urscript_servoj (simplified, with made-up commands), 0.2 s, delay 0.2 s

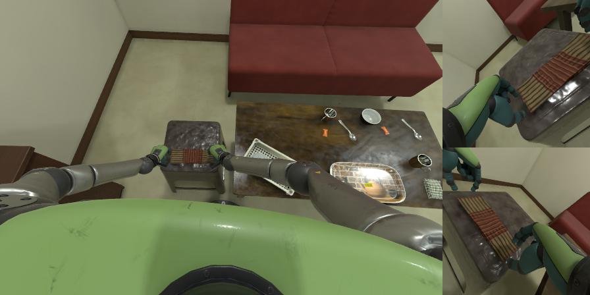R joints 36 1 -107 44 -22 -19 103, 431 92 31, 1 15 -99, 84 54 10, 35, tips 15 22 124, 24 72 126, 7 72 125, -10 40 66, -21 39 60. L joints 19 44 -79 64 141 21 -64, 403 343 22, 5 0 -100, -100 4 -5, 21, tips 15 -22 125, 15 -72 126, 6 -44 74, -10 -40 66, -21 -39 59. Camera 108 7 927, 39 5 -92, 12 -99 0
right: servoj([0.6267, 0.0120, -1.8615, 0.7694, -0.3777, -0.3281, 1.8060])
right: rq_move(161)
right: set_thumb([0.015, 0.022, 0.124])
right: set_index([0.024, 0.072, 0.126])
right: set_middle([0.007, 0.072, 0.125])
right: set_ring([-0.010, 0.040, 0.066])
right: set_little([-0.021, 0.039, 0.060])
left: servoj([0.3259, 0.7700, -1.3789, 1.1256, 2.4672, 0.3659, -1.1096])
left: rq_move(198)
left: set_thumb([0.015, -0.022, 0.125])
left: set_index([0.015, -0.072, 0.126])
left: set_middle([0.006, -0.044, 0.074])
left: set_ring([-0.010, -0.040, 0.066])
left: set_little([-0.021, -0.039, 0.059])

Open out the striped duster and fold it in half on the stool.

right: servoj([0.7827, 0.2536, -1.9470, 1.3015, -0.1820, -0.5744, 1.6912])
right: set_thumb([0.015, 0.021, 0.124])
right: set_index([0.024, 0.073, 0.126])
right: set_ring([-0.010, 0.040, 0.065])
left: servoj([0.3612, 1.0253, -1.4477, 1.4759, 2.6258, 0.4602, -1.2046])
left: rq_move(199)
left: set_thumb([0.015, -0.021, 0.125])
left: set_middle([0.006, -0.043, 0.074])
left: set_ring([-0.010, -0.040, 0.065])
